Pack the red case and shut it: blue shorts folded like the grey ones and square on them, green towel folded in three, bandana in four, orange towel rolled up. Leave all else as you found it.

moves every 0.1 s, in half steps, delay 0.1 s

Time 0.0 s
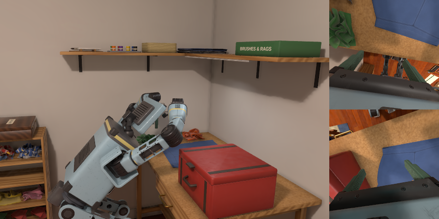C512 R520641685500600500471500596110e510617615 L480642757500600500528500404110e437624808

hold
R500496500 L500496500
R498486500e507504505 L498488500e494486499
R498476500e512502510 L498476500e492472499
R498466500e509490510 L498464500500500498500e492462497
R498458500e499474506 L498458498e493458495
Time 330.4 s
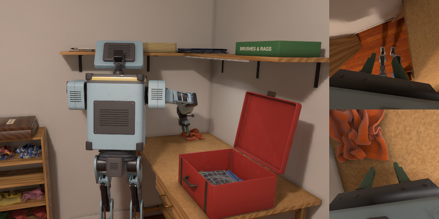C512 R548679826519598509543500410053e544592752 L404633788500600500597500477045e329574770

hold
R500498502
R500498500500500500500
hold
R502506500500500502493
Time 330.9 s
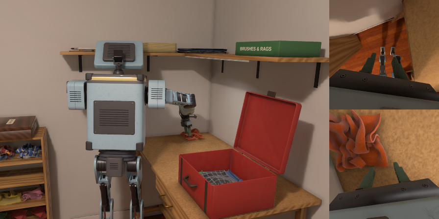C512 R550680827519598508541500409053e543593752 L404633788500600500597500477045e329574770

R506528503500502512500
R509550506498506522500
R507548505499506516500
R502534502
R500524500
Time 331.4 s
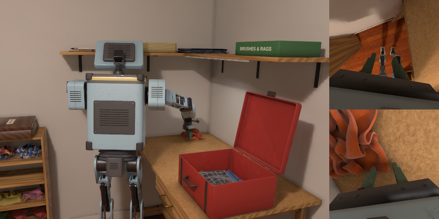C512 R552689828508599507538504407046e536601755 L404634788500600500597500477045e329574770

R500522500500500500496
R502514502
R500506502502500500491
hold
R500500500502500500495
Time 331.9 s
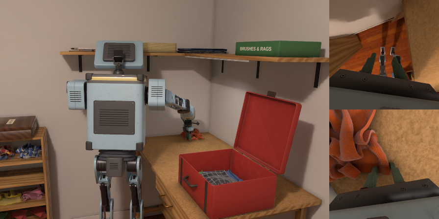C512 R552693828508599508538504407037e534603756 L404633788500600500597500477045e329574770

hold
R500500502500500500493
R500500502502500500500
hold
hold
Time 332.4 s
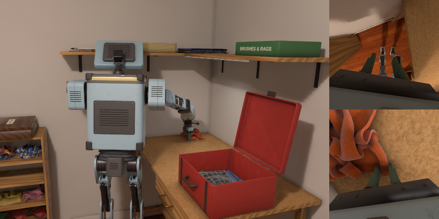C512 R552693828508599509538506408025e535603755 L404634788500600500597500477045e329574770

hold
hold
R500500502502500500496
R500500502502500502490
R500500502502500502500
R498500502504500501492
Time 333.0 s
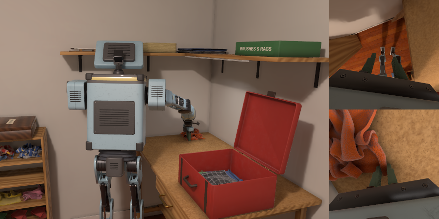C512 R551693829506599511538507408016e535603755 L404633788500600500597500477045e329574770

R500500502506500501492
R500500502506500503493
R500500500504500503493
R500500502502500500494
hold
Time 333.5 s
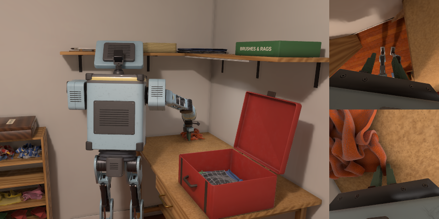C512 R551692829505599514537511408013e538603753 L404633788500600500597500477045e329574770

hold
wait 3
R498484489494500499500
R496466477486500498500
R499458471484500497500
R495460471486498498500
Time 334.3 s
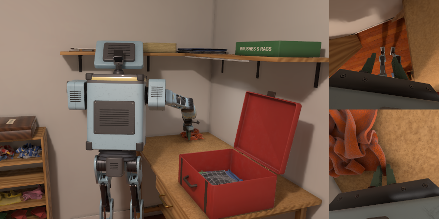C512 R551688826507599508538505408012e542598752 L404633788500600500597500477045e329574770

R490468462490494500500
R486474453493490505500
R482476448495488507500
R482478448497488508500
R482478448497488508500e537474460
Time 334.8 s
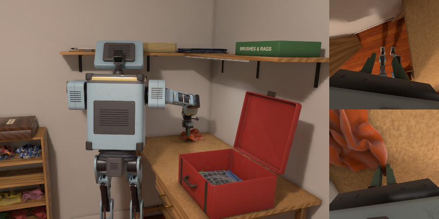C512 R547679814504600502545500411012e553591742 L404633788500600500597500477045e329574770

R482480448497488508500
R481486446497488506500
R479496444498488502500
R479498442498486500500
R479498444500486500500
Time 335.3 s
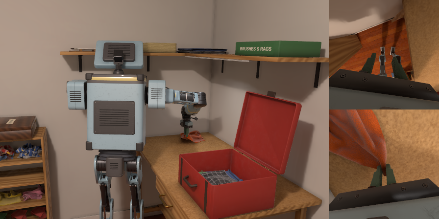C512 R542676799500600500555500417012e562586731 L404634788500600500597500477045e329574770

R479498444500488500500
R479498444498488502500
R479498442498486502500
R479498442500486500500
R478498441500488500500
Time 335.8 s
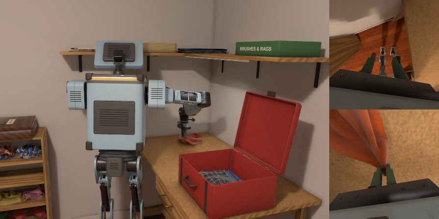C512 R536675783500600500566500425012e567584720 L404634788500600500597500477045e329574770

R477498443500488500500
R479498444500486500495
R479498444498486500495
R479498444498488500500
R479498444498488502500
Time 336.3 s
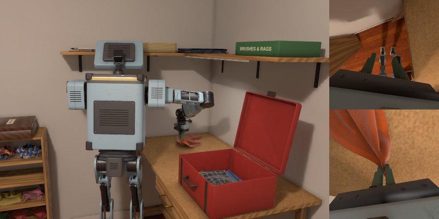C512 R530674767500600500575500434008e570583711 L404633788500600500597500477045e329574770

R479498442500486502500
R481498446500486500500
R487498467
hold
hold
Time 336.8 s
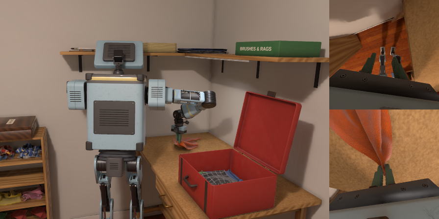C512 R526673755500600500581500442008e571581705 L404633788500600500597500477045e329574770

R500500500
hold
hold
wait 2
R500500502
R498500502500498500500 B500500499
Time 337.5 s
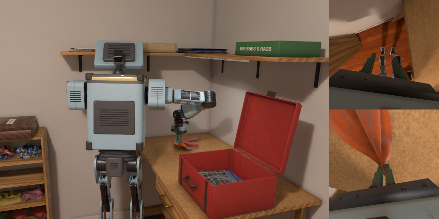C512 R526673755500600500581500441008e571581705 L404633788500600500597500477045e329574770

R497500504 B500500497
R495500507 B500500495
R494500509500498500500 B499499494
R494500511 B499499493
R492500511500496500500 B499499492
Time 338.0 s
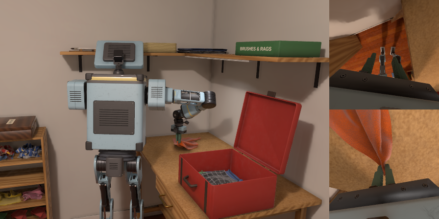C512 R526673755500600500581500442008e571582704 L405634788500600500597500475045e331574771

R489500514500496500500 B500499491
R489500516500496500500 B500499490
R487500518500496500500e496500524 B499499489
R486500520500496500500e495498528 B499499487
R484498522500494500500 B499499486
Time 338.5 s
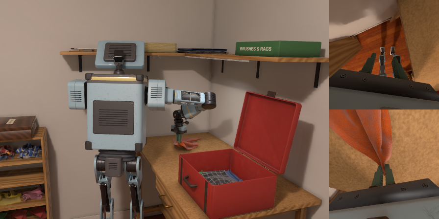C512 R526674755500600500581500442008e571583704 L410634789500600500596500472045e335574775

R484498522500494500500 B499499485
R483500526500494500500 B499499484
R482500525500494500500 B499499483
R479500527500492500500 B499498482
R479500527500492500500 B499498481
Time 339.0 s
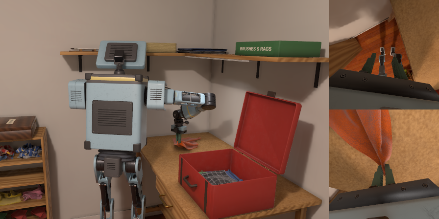C512 R525673755500600500581500442008e571585702 L416633789500600500594500466045e341574780

R481500529500492500500 B499499480
R479500531500492500500 B498499480
R476498532500492500500 B498498479
R476498532502492500500 B499498478
R478500533502492500500 B499498478
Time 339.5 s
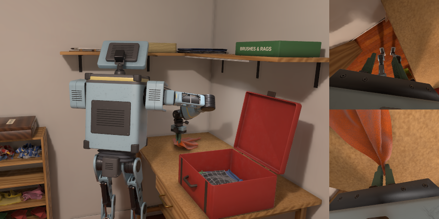C512 R525673755500600500581500442008e569587700 L425633789500600500591500459045e349574786

R476502534500492500500 B498498478
R474500534500490500500 B498498477
R474498534500490500500 B499498476
R476498536500492500500 B499498476
R475500538500490500500 B498498476
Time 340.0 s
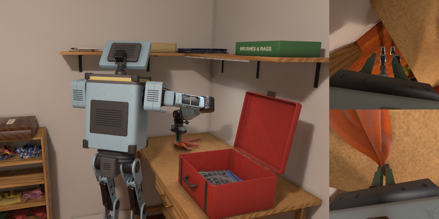C512 R525673755500600500581500442008e567589697 L435633787500600500587500451045e359574791

R474500536500490500500e482500544 B498498476
R474498534500492500500 B498498476
R474500536500490500500 B498498475
R474502536500490500500 B499498476
R474500536500490500500 B499498476
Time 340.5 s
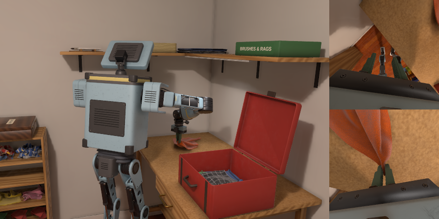C512 R526674755500600500581500442008e564590694 L445634785500600500582500443045e370574796

R474498536500490500500 B498498476
R474500536500492500500 B498498476
R476500534500492500500 B499498477
R476500534500490500500 B499498477
R476500534500490500500 B498498477
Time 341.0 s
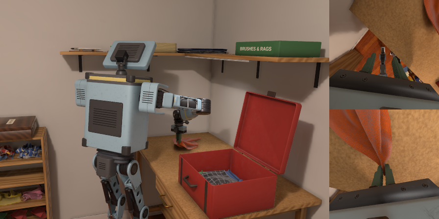C512 R526673755500600500581500442008e560592692 L454633782500600500576500435045e381574800

R476500532500492500500 B498498477
R477498531502492500500 B499499479
R477498531502492500500 B499499480
R479500531500492500500 B499498480
R479500529500492500500 B499498480
